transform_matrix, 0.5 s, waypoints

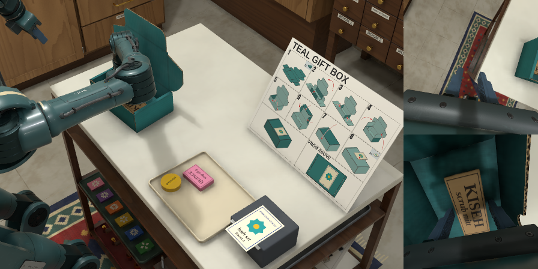R 503 -27 21, -1 0 -100, -100 3 1, 68. L 404 268 155, 42 4 -90, 8 -100 0, 30. Base. Camera -211 -1088 1108, 49 52 -70, 72 -70 -1
right matrix: -0.027 -1.000 -0.006 0.503 -1.000 0.027 0.003 -0.027 -0.003 0.006 -1.000 0.021; gripper: 0.068
left matrix: 0.902 0.083 0.425 0.404 0.073 -0.997 0.040 0.268 0.427 -0.005 -0.904 0.155; gripper: 0.030
base: 0.000 0.000 0.000

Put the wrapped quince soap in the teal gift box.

right matrix: -0.027 -1.000 -0.005 0.496 -1.000 0.027 0.003 -0.048 -0.003 0.005 -1.000 0.111
left matrix: 0.901 0.080 0.427 0.405 0.072 -0.997 0.036 0.267 0.428 -0.002 -0.904 0.154
